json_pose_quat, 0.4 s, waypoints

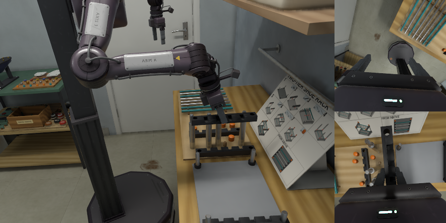R 342 -421 188, 31 -13 -94, -39 -92 -1, 28. L 371 243 334, 0 0 -100, 0 -100 0, 110. Base. Camera -85 -1015 634, 30 81 -49, 92 -39 -8
{"right": {"position": [0.342, -0.421, 0.188], "rotation": [0.031, 0.966, -0.195, 0.169], "gripper": 0.028}, "left": {"position": [0.371, 0.243, 0.334], "rotation": [0.000, 1.000, 0.000, -0.001], "gripper": 0.110}, "base": [0.000, 0.000, 0.000]}

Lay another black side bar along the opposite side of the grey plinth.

{"right": {"position": [0.322, -0.470, 0.103], "rotation": [0.033, 0.965, -0.196, 0.170], "gripper": 0.021}, "left": {"position": [0.372, 0.243, 0.334], "rotation": [0.001, 1.000, 0.000, -0.001]}}
